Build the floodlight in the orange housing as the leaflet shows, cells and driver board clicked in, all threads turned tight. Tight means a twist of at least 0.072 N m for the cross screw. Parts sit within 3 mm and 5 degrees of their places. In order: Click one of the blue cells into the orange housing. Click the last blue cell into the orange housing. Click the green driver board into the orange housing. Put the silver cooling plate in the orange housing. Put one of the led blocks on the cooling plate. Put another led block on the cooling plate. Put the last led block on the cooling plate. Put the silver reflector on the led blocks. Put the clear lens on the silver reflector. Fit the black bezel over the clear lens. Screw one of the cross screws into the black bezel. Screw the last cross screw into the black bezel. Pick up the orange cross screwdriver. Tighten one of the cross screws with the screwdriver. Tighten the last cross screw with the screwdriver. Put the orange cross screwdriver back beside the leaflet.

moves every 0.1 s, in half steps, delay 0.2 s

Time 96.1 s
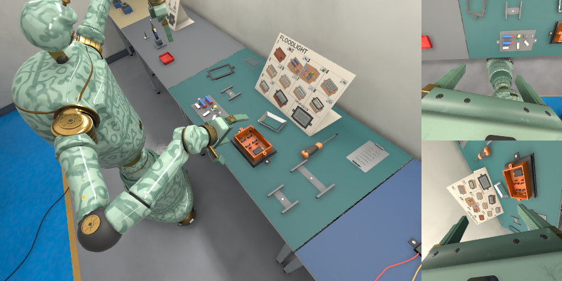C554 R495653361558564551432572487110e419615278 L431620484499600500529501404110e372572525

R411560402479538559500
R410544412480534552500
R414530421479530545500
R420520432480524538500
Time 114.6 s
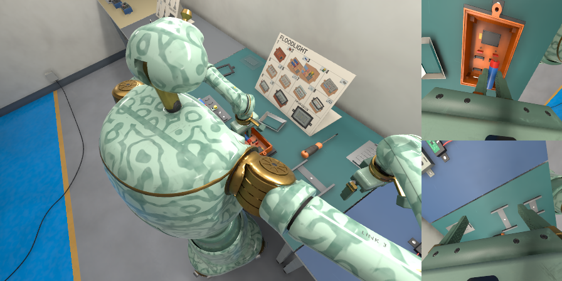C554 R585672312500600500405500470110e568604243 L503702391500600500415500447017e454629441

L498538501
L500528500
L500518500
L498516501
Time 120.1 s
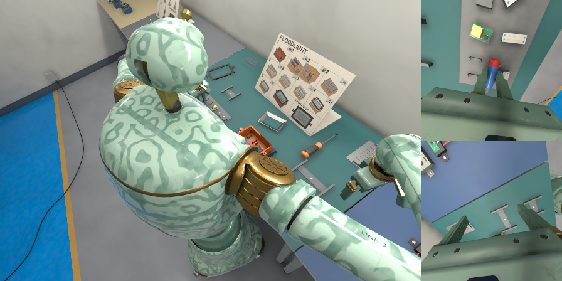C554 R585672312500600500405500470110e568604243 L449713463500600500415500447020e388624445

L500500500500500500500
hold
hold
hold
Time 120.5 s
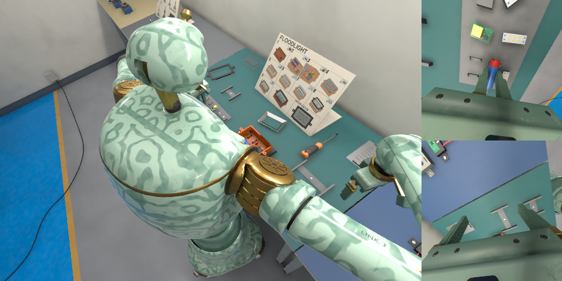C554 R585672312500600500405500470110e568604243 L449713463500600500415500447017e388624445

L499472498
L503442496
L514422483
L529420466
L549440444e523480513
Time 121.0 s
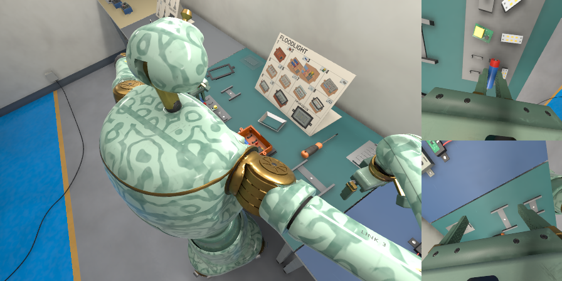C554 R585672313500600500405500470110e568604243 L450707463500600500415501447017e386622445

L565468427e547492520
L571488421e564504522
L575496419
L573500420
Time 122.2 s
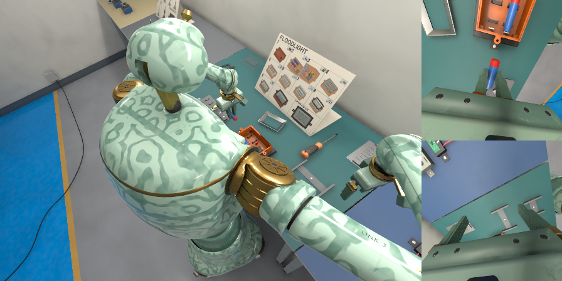C554 R585672313500600500405500470110e568604243 L492694417500600500415500447017e431622450

L565512427
L544528451
L522538477
L504526495
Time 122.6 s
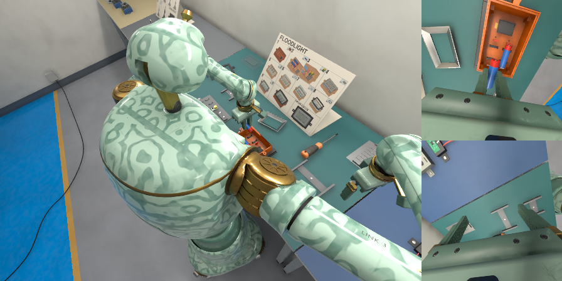C554 R585672312500600500405500470110e568604243 L506695401500600500415500447017e452624443

hold
L498500501
hold
L500504500
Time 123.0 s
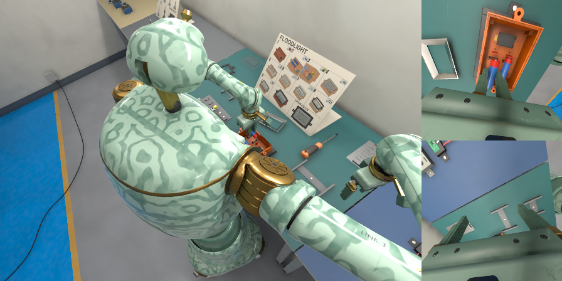C554 R585672313500600500405500470110e568604243 L510701396500600500415500447017e455628440

L500520500
L500538500
L499544503500502500500
L499540503
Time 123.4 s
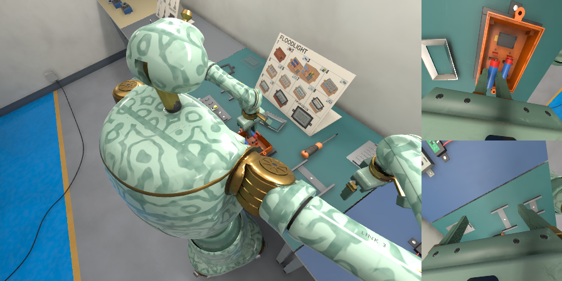C554 R585672312500600500405500470110e568604243 L510702396500600500415500447017e456630440

L500530500
L499518498
L500514500
L500514500
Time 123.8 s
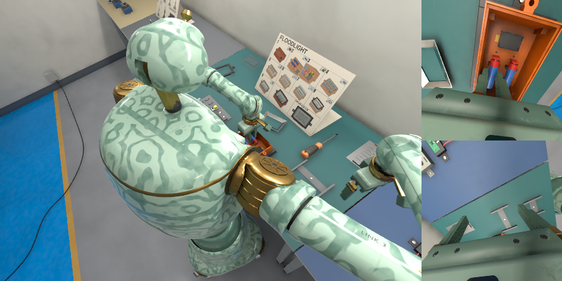C554 R585672312500600500405500470110e568604243 L510711396500600500415500448017e455635438

hold
hold
L500506500
L500502500
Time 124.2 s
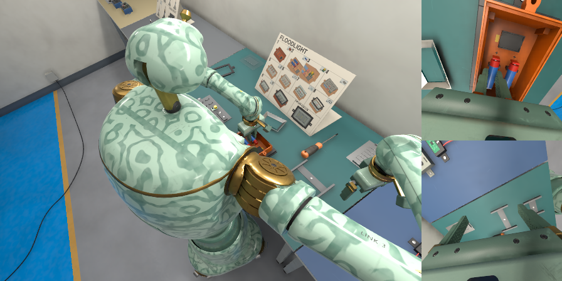C554 R585671312500600500405500470110e568604243 L510712396500600500415500448017e455636438

L500500500
hold
hold
L499500498500500500510
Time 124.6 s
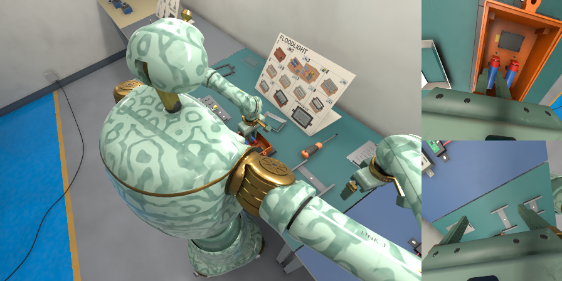C554 R585672312500600500405500470110e568604243 L510712396500600500415500448017e455636438

L499500498500500500504
hold
L500500500
hold
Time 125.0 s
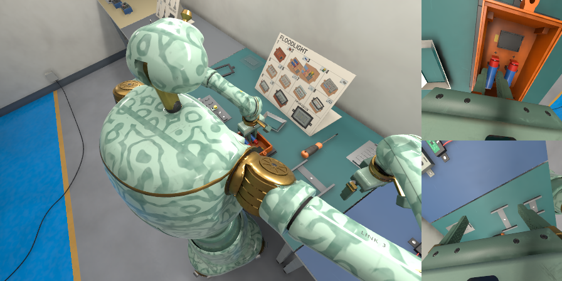C554 R585672312500600500405500470110e568604243 L510712396500600500415500448021e455636438

hold
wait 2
L500476500
L498450501500498500500
L496426505500496500500
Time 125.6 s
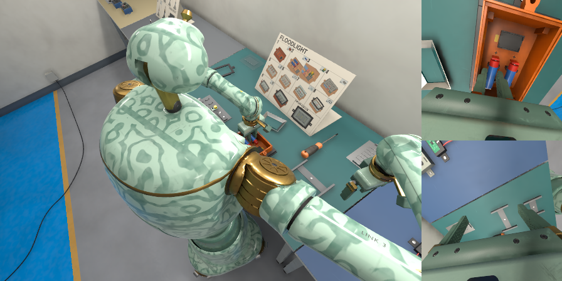C554 R585672312500600500405500470110e568604243 L510712396500600500415500448021e455636438

L489420513500490500507
L471442538500472500500
L451476565500454500500
L441492577498446501500
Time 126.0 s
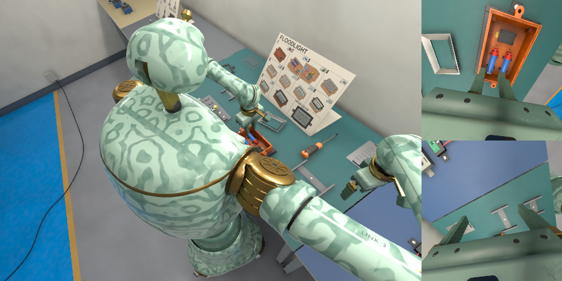C554 R585672312500600500405500470110e568604243 L509697399501600500419501442028e454626442

L439498581499444503500
L441500580501444502500
L442500579500444500500
L441500580500444500500
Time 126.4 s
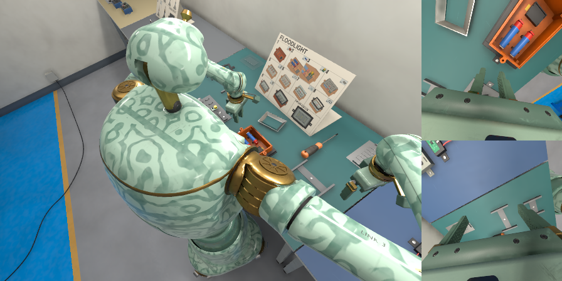C554 R585672313500600500405500470110e568604243 L496695416500600500449500414028e437621449

L439500581500444500500
L441498580500444500500
L442500579500444500500
L441504577501446502500
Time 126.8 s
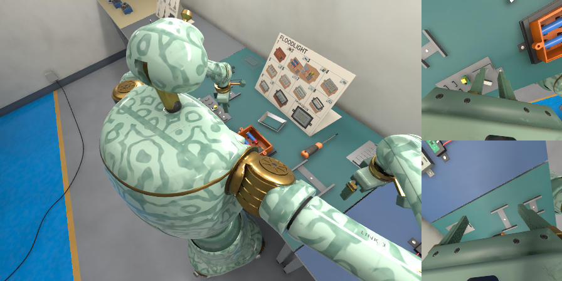C554 R585672313500600500405500470110e567604243 L483695433500600500489500401028e419619452

L444512573501448502500
L456530558500460500500
L471548538500472500500
L485552519500484500500
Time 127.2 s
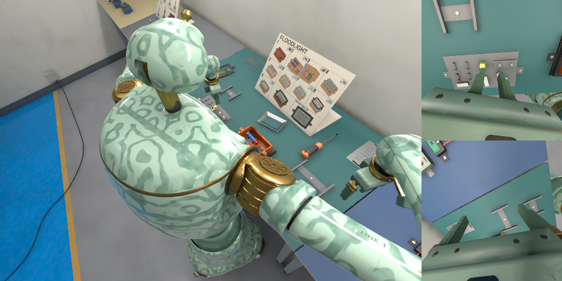C554 R585672312500600500405500470110e568604243 L471697449500600500529500404028e404617451

L495546507
L499526503
hold
hold
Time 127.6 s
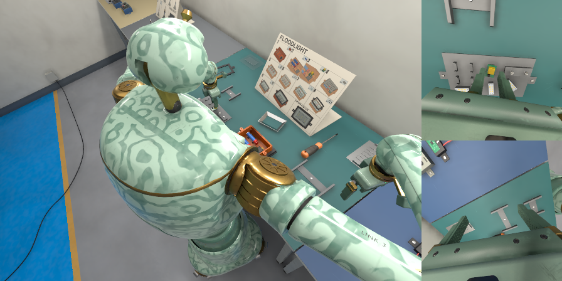C554 R585672313500600500405500470110e568604243 L468707453500600500539500408028e402622450

hold
hold
L497514499
L496528497
L496522497
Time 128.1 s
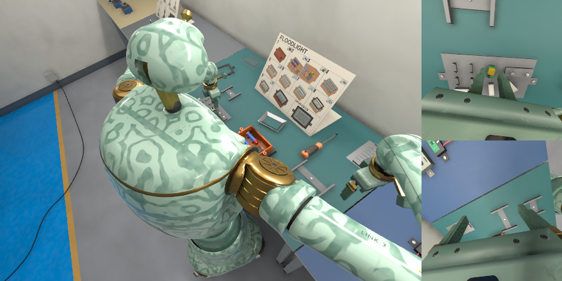C554 R585672312500600500405500470110e568604243 L468708453500600500538500408028e403622450

hold
hold
L500498500500500500472
hold
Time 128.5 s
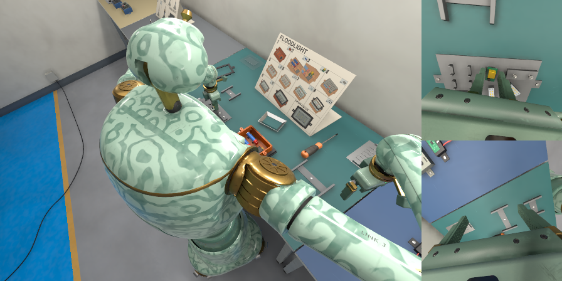C554 R585672313500600500405500470110e568604243 L468712453500600500538500408028e403624450

hold
hold
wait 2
L499474498
L502446495
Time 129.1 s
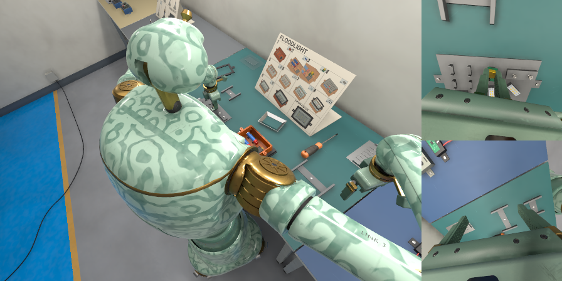C554 R585672312500600500405500470110e568604243 L468712453500600500538500408014e403624450

L512426480
L524422460500498500500
L539444438501496502500
L553470421499494503500
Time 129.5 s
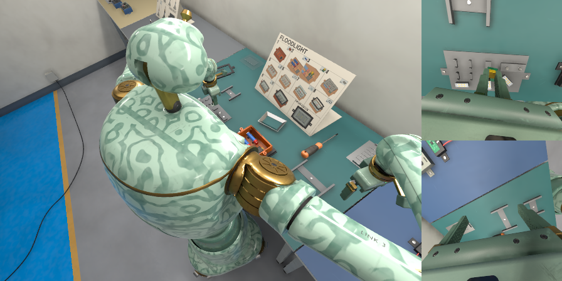C554 R585672312500600500405500470110e568604243 L469699450501600500539500408014e401620450

L560488413498494501500
L561498411499494498500
L558500410499494498500e588498498
L560498409500494500500
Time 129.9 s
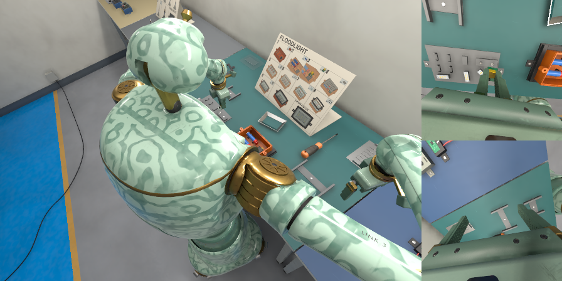C554 R585672312500600500405500470110e568604243 L481694433500600501543501409014e413617452

L559498411500496500500
L559500411497494499500
L559500411497494499500
L558498410499494498500
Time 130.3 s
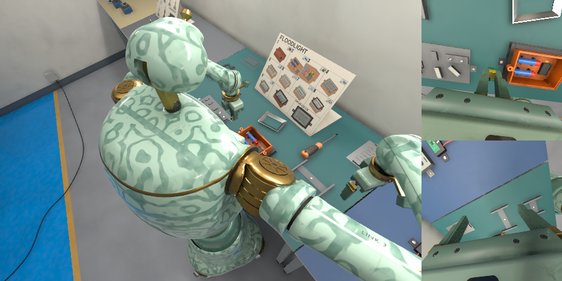C554 R585672312500600500405500470110e568604243 L494694414499600501546501411014e433617450

L560498409
L557500412499496498500
L557506415500494500500
L551512422500494500500
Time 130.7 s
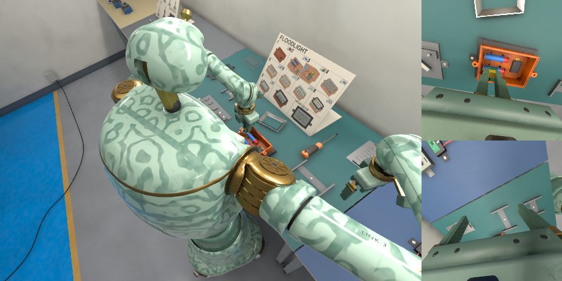C554 R585672312500600500405500470110e568604243 L507694394499600500550501413014e455617443

L533526448499496498500
L516538475
L503528494
hold
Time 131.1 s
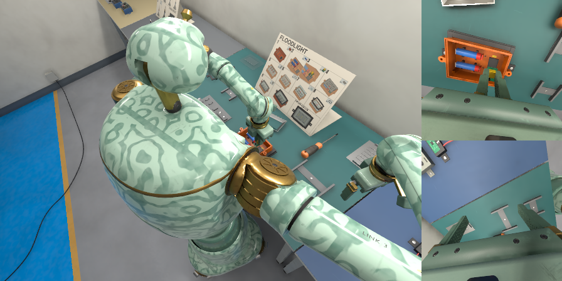C554 R586672312500600500405500470110e568604243 L516697381499600501553501415014e470620431

hold
L500498500
L500502500
L499518503
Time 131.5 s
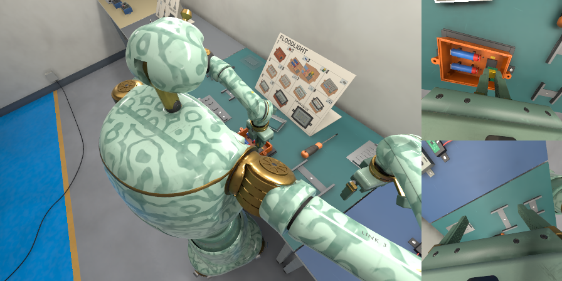C554 R585672312500600500405500470110e568604243 L517700380500600500553500415014e471623430

L498534505e495532498
L500540504
L500538500
L499528498
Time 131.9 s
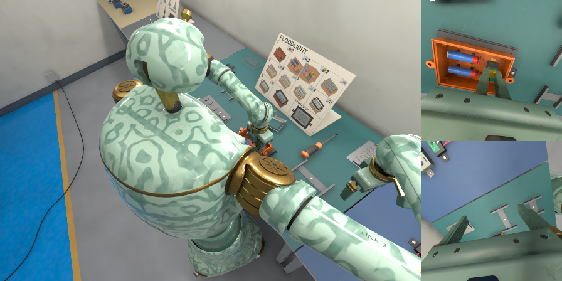C554 R585672312500600500405500470110e568604243 L517706380499600500553500415014e470626430

L500518500
L498514501
L498516501
L498518501
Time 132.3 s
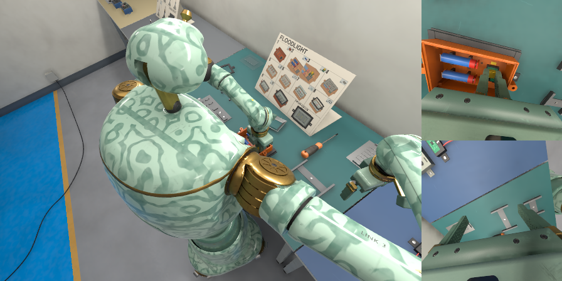C554 R585671312500600500405500470110e568604243 L517710380500600500553500415014e470630429

L500514500
L500508500
L500502500
L498500501
hold
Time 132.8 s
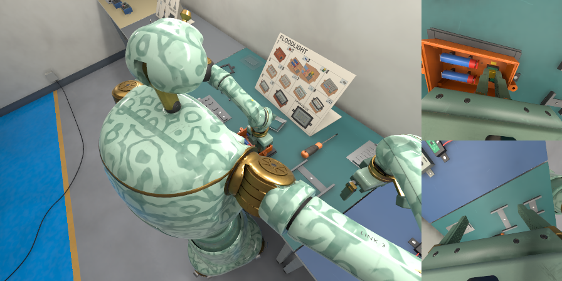C554 R585672312500600500405500470110e568604243 L517711380500600500553500415014e470631429

hold
L500500500500500500510
L500500500500500500506
hold
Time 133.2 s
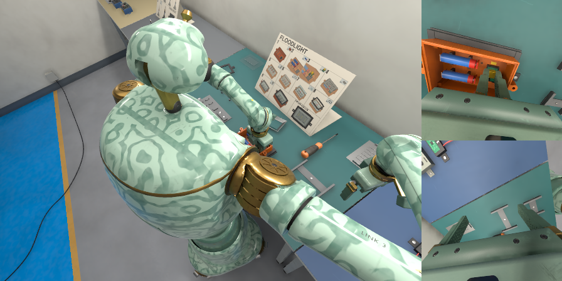C554 R585672312500600500405500470110e568604243 L517711380500600500553500415014e470631429

hold
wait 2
R512510518500512500460 L500474500
R529520537500528500460 L498448501
R544530556500540500460 L490428507500502500500
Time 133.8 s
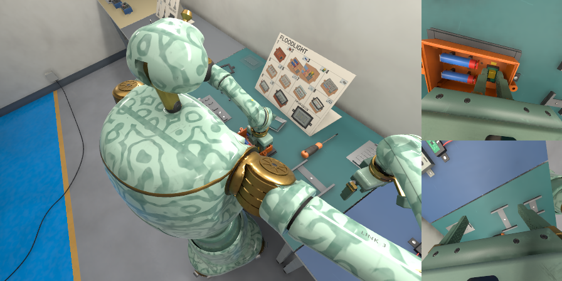C554 R585672312500600500405500470110e568604243 L517711380500600500553500415020e470631429

R550536568500548500486 L477422517500506500500
R553540574500552500500 L454440536500510500500
R556542574499554498500 L431464553501514502500
R556540574501554497500 L419478561501518502500
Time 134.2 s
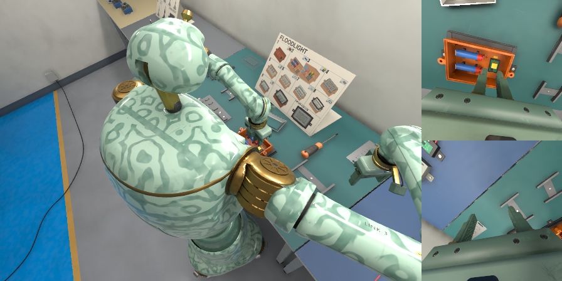C554 R594678324499600500400499497070e576614254 L515697382500600500552500414020e468620433

R557540576501554497500 L418480562499518503500
R559540575501554497500 L418482562499518503500e401494544
R559542575501554497500 L416482563501518502500
R556540574501552497500 L418482562501518502500
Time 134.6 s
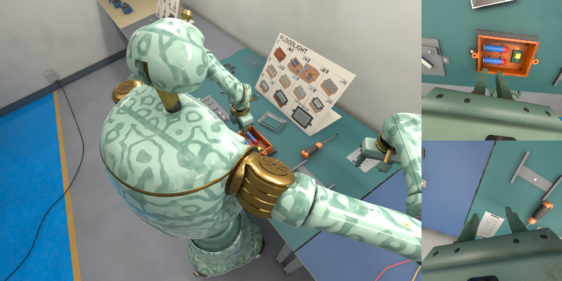C554 R606687340499600500407499537058e582627272 L499690394501600500541500409020e451614445

R556542574501554497500 L418480562501518502500
R555544568501550497500 L418480562501516502500
R548548560503542496500 L418482562501516502500
R530548538503528496500 L418482562501518502500
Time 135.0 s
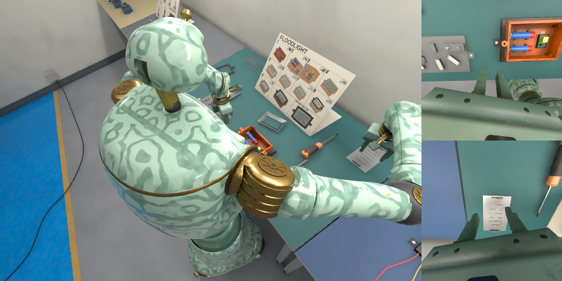C554 R617696354499600499426500568058e584634294 L483686406500600500530500404020e427612452

R513544516 L418480562501518502500
R505526502 L417480561499518503500
R502506499501500497500 L417480561499518503500
L418480562501516502500
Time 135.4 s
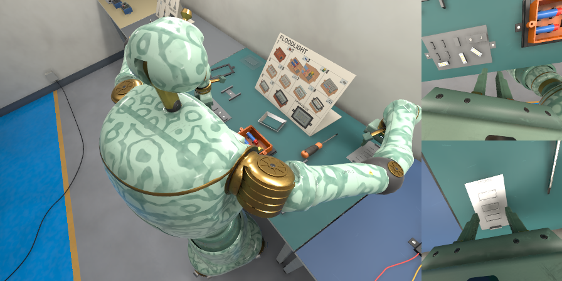C554 R625708365499600500447500585058e581638310 L464681421501600500515500401020e399610450

L418480562500516500500
L418482562501518502500
L418480562501518502500
L419480561501516502500
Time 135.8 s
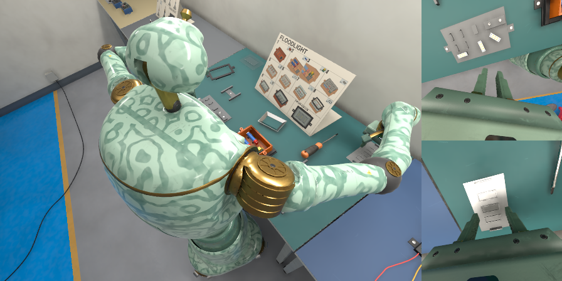C554 R625708365500600500447500585058e580639310 L446677435501600500502500400020e375610440

R500500500 L422482558501516502500
L437486547501514502500
L454490534500510500500
L475494518
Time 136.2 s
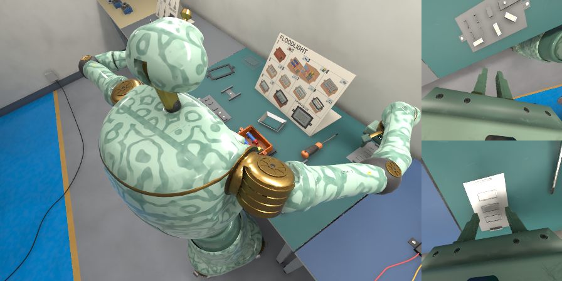C554 R625709365500600500447500585058e580639310 L429673448500600500489500401020e360610427

L491498505
hold
hold
R500512496
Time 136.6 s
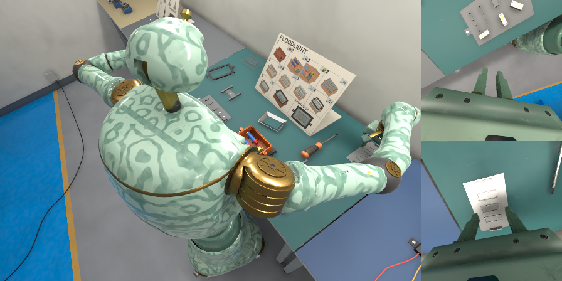C554 R625709365500600500447500585058e580639310 L423671452500600500485500401020e357611424

R498526492
R499530494
R501528497
R500516500
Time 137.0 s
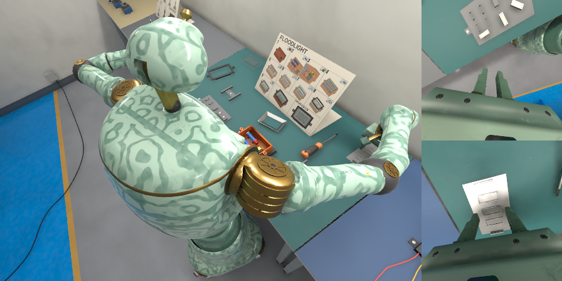C554 R625711364500600500447500585058e580640310 L423671452500600500485500401020e357611424

R498504501
hold
hold
R500500500500500500460
R500500500500500500460
